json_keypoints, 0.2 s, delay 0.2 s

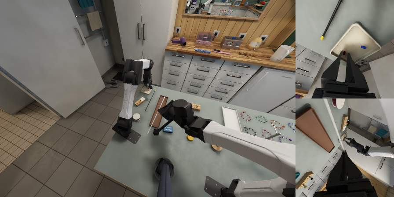R 228 152 151, 53 72 -44, -27 64 72, 2. L 496 388 17, 19 8 -98, -57 82 -5, 18. Camera -93 40 643, 56 34 -75, 51 -86 0
{"right": {"points": [163.7, 65.8, 203.6, 230.6, 145.3, 142.5, 224.5, 159.7, 158.7]}, "left": {"points": [473.2, 378.6, 134.7, 485.5, 403.4, 16.4, 507.2, 372.3, 18.2]}}

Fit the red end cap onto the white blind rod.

{"right": {"points": [164.1, 65.6, 203.8, 230.5, 146.0, 143.6, 225.1, 158.8, 158.0]}, "left": {"points": [473.1, 379.2, 141.5, 484.5, 403.8, 23.1, 506.2, 372.8, 24.8]}}
